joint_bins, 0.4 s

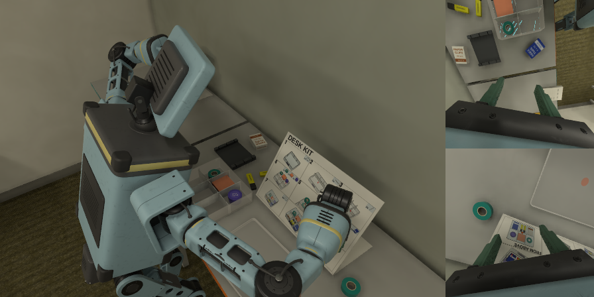R joints 116 80 -94 106 -89 89 -10, 426 -466 122, 0 1 -100, -58 81 1, 79. L joints 154 60 -97 126 -55 101 133, 330 257 323, -1 0 -100, -91 42 1, 63. Torso joints 443. Base. Camera -100 -811 1012, 37 67 -65, 85 -53 -6

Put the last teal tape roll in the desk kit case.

138 129 116 70 130 127 105 184 128 128 128 128 128 128 128 147 128 128 128 128
